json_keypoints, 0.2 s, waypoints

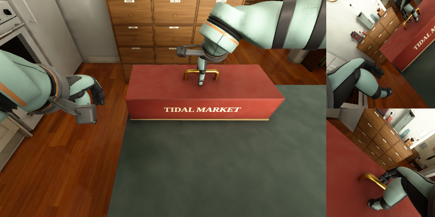R 659 -117 115, -1 0 -100, 99 -17 -1, 48, tips 12 9 104, 18 69 105, 4 69 105. L 480 147 157, 8 -1 -100, -100 1 -8, 35, tips 13 -15 104, 18 -63 106, 4 -63 106. Base. Head 0 28. Camera 267 1 401, 66 0 -75, 0 -100 0
{"right": {"points": [660.4, -117.4, 235.1, 625.5, -111.6, 115.5, 692.3, -123.2, 114.7], "thumb": [12.5, 8.9, 104.1], "index": [18.2, 69.2, 105.2], "middle": [3.7, 69.4, 105.4]}, "left": {"points": [469.5, 148.0, 276.7, 452.0, 147.4, 154.8, 507.0, 147.0, 159.5], "thumb": [12.7, -15.4, 104.3], "index": [17.7, -63.2, 105.5], "middle": [3.6, -63.2, 105.6]}, "base": [0.0, 0.0, 0.000], "head": [0.002, 0.488]}

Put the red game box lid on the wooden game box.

{"right": {"points": [660.2, -117.8, 255.0, 625.2, -111.6, 135.3, 692.7, -123.9, 134.6], "thumb": [12.6, 8.6, 104.1], "index": [18.2, 69.4, 105.2], "middle": [3.8, 68.6, 104.6]}, "left": {"points": [469.4, 148.4, 276.8, 452.3, 147.8, 154.9, 506.6, 147.4, 159.5], "thumb": [12.8, -16.0, 104.3], "index": [17.7, -63.3, 105.5]}, "base": [0.0, 0.6, 0.000]}
